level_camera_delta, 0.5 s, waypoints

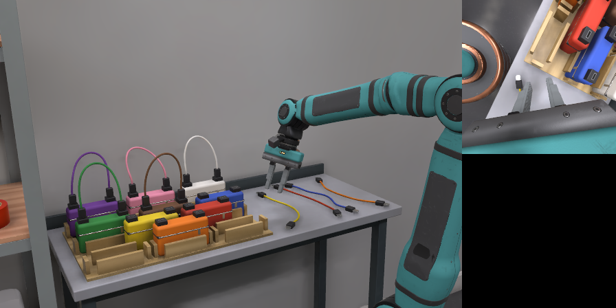R 114 521 1478, -30 94 -16, -90 -22 38, 30. Base. Camera 645, -1 27 96, 100 3 0

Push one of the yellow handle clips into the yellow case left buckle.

R564568511468514488500 B500500500
